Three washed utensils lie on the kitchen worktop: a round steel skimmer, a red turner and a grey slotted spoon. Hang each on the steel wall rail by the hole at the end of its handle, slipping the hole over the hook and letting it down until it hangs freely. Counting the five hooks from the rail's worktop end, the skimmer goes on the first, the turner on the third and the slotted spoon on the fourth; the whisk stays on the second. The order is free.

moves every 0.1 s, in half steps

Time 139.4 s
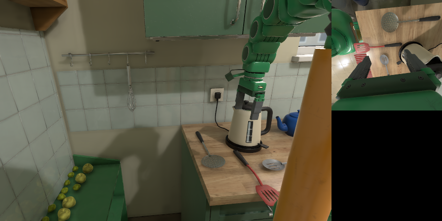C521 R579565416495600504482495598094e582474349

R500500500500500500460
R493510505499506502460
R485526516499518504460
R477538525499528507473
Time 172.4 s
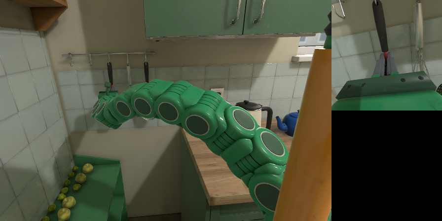C521 R424555502491474596600500509009e474543392

R500494526519500502500
R501494524517500501500
R498494522514500501500
R500494513
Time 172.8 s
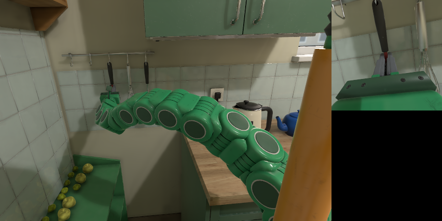C521 R424555506492463592600500509009e474552399

hold
hold
hold
R500498500500500500500
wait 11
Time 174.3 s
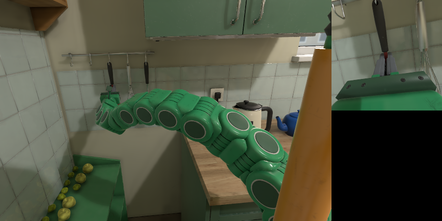C521 R424555506491463592600500509008e474553400

R500500500500500500536
hold
hold
hold
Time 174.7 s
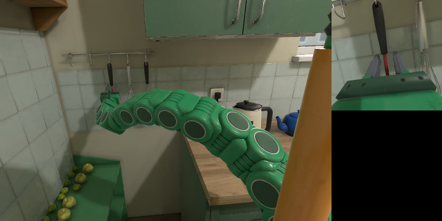C521 R424555506491463592600500509044e474553400

hold
hold
hold
hold
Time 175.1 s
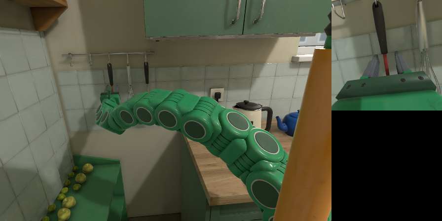C521 R424555506491463592600500509044e474553400

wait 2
R500498500
hold
Re494494501
hold
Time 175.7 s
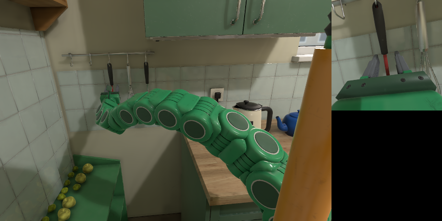C521 R424555506491463592600499509044e474552400

R500500497
Re494492501
hold
R500502500
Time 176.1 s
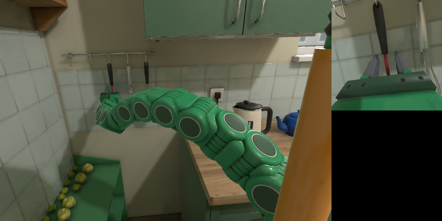C521 R424555506491463592600500509044e473551400

hold
hold
R498500499
Re501496506
Re502496507
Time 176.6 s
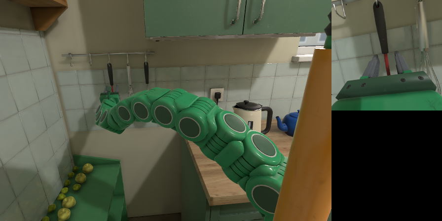C521 R424555506491463592600499509044e473551400

Re504496508
R500500500499500502500e504498508
Re507498508
R498500499e505500509
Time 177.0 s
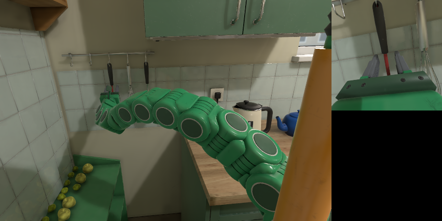C521 R424555506491463593600500509044e473551400

Re507500511
Re507500511
R500500500e507500511
Re508504509
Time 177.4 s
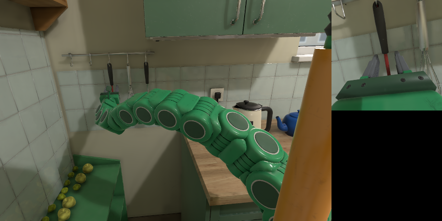C521 R424555506491464593600500510044e474553399

Re507506508
Re507506508
hold
R498500499
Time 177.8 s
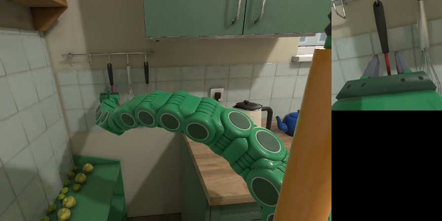C521 R423555506491464593600500509044e475554399

Re500512497
R500500500e501518493
Re500524487
Re498528480
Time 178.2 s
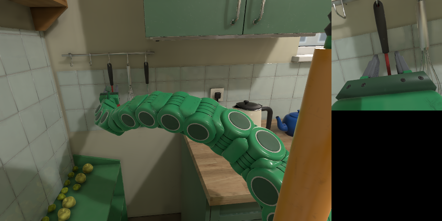C521 R423555506492463593600500509044e475555399

R504500488496496499500e515510479
R507498472490492500500e536482475
R510496462486490499500e554456482
R515500463484490497500e566436505
